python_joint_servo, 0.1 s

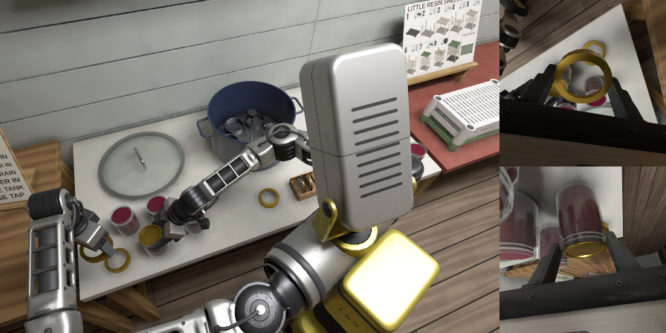R joints 79 -14 -98 71 -122 48 -142, 427 268 102, 32 55 -77, -87 50 -1, 64. L joints 98 71 -89 94 -87 99 140, 435 403 219, 0 0 -100, 89 46 0, 73. Torso joints 352. Base. Camera -9 299 931, 43 -39 -81, -66 -75 2
right.servo_j([1.374, -0.252, -1.712, 1.248, -2.131, 0.840, -2.486])
right.gripper.move(0.064)
left.servo_j([1.719, 1.235, -1.557, 1.634, -1.512, 1.720, 2.451])
left.gripper.move(0.073)
torso.move(0.352)
base.move(0.000, 0.000, 0.000)

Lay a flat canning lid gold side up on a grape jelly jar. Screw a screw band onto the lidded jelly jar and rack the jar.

right.servo_j([1.379, -0.257, -1.711, 1.243, -2.127, 0.851, -2.482])
right.gripper.move(0.079)
left.gripper.move(0.065)
